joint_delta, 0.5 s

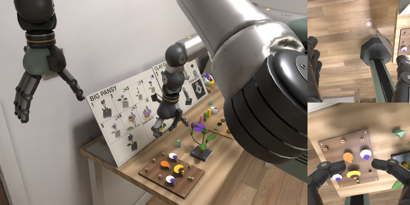R joints 96 15 -115 93 -65 -1 -104, 540 -48 133, 9 1 -100, 3 -100 -1, 39, tips 0 -29 129, 23 103 129, 0 27 131, -23 103 129. L joints 121 -23 110 89 84 29 -63, 563 343 379, 0 0 -100, 0 -100 0, 126, tips 0 76 145, 23 -74 147, 0 -74 147, -23 -74 147. Torso joints 816. Base. Camera -13 533 667, 65 -61 -45, -67 -74 3

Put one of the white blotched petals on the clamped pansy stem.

R409502476490532408627501t500500500i500499500m500500499r500500500 L500501500499500500500500 B500500500
